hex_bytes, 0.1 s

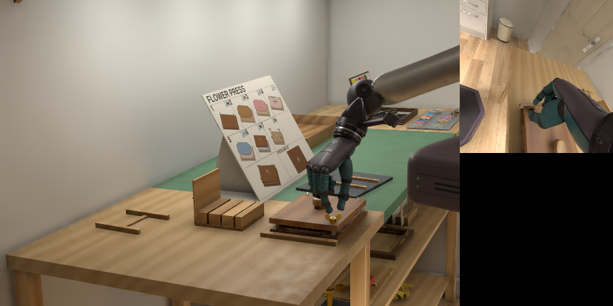R 197 427 1387, 4 100 -7, -83 0 -55, 6, tips 15 32 124, 15 62 125, 6 44 74, -10 40 66, -22 39 60. Base. Camera 505, -1 22 98, 100 4 0

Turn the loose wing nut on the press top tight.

80281084C80782D886F5C8048228068097ED800800800800800800800800800800800800800
